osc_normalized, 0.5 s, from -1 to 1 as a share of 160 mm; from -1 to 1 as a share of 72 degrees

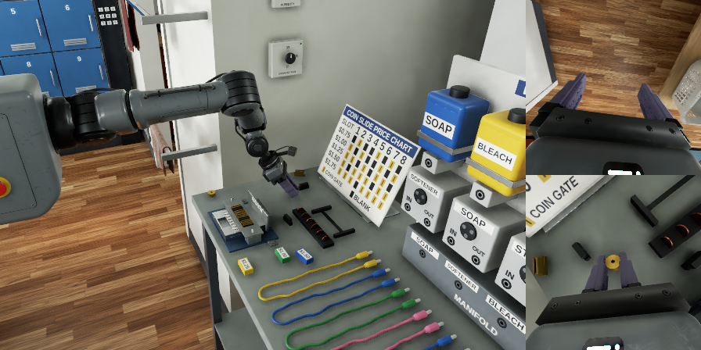R 142 -808 30, -26 -52 -81, -90 44 0, 24. L 579 58 34, 0 0 -100, 0 100 0, 94. Base. Camera -916 -289 786, 80 -31 -51, -37 -93 -1

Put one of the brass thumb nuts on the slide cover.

[0.003, 0.012, -0.024, -0.180, 0.090, 0.002, 0.97, 0.000, 0.000, 0.000, 0.000, 0.000, 0.000, -1.00, 0.000, 0.000, 0.000]
